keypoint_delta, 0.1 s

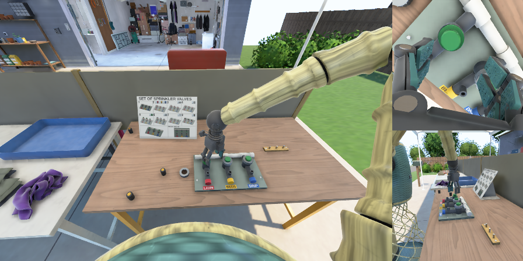R 85 546 423, 1 100 0, 81 0 58, 77. Base. Head 0 41. Camera 665, 0 65 76, 100 0 0

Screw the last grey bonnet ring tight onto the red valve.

R450499492524500475472501525 B500500500
